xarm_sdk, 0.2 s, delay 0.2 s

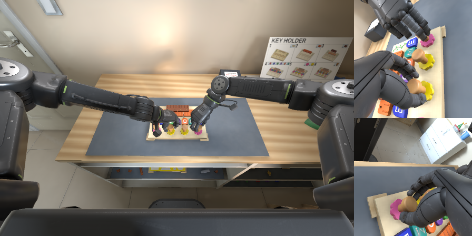R 444 -99 67, 0 0 -100, -61 80 0, 29, tips 13 18 105, 20 60 105, 5 60 105, -8 34 55, -18 33 49. L 440 29 65, -1 2 -100, -57 82 2, 29, tips 13 -19 105, 20 -60 105, 6 -60 105, -8 -34 55, -18 -32 49. Base. Head 0 54. Camera 127 0 572, 59 0 -81, 0 -100 0
right.set_servo_cartesian([444.0, -99.0, 67.0, -180.0, -0.2, -142.7])
right.set_gripper_position(307)
right.move_thumb(13.1, 18.2, 104.6)
right.move_index(19.6, 59.8, 105.0)
right.move_middle(5.4, 60.1, 105.4)
right.move_ring(-8.3, 33.8, 55.0)
right.move_little(-18.2, 32.8, 48.8)
left.set_servo_cartesian([439.9, 28.7, 64.7, 178.7, 0.1, -145.3])
left.set_gripper_position(305)
left.move_thumb(13.0, -18.6, 104.6)
left.move_index(19.6, -60.0, 105.3)
left.move_middle(5.6, -60.3, 105.3)
left.move_ring(-7.9, -33.7, 55.4)
left.move_little(-17.5, -32.4, 49.4)
base.move(0.0, 0.0, 0.0)
head.move(0.1, 53.9)

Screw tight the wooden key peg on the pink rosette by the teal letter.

right.set_servo_cartesian([444.2, -98.9, 67.2, -180.0, -0.2, -120.7])
right.set_gripper_position(315)
right.move_thumb(13.2, 18.0, 104.6)
right.move_index(19.6, 59.7, 105.0)
right.move_middle(5.4, 60.0, 105.4)
right.move_ring(-8.3, 33.7, 55.6)
right.move_little(-18.1, 32.9, 49.6)
left.set_servo_cartesian([444.1, 30.3, 67.2, 180.0, 0.6, -123.9])
left.set_gripper_position(304)
left.move_thumb(12.9, -18.6, 104.6)
left.move_index(19.6, -59.9, 105.3)
left.move_middle(5.5, -60.0, 105.2)
left.move_ring(-7.9, -34.0, 55.0)
left.move_little(-17.4, -32.4, 49.6)
base.move(0.1, 0.1, 0.0)
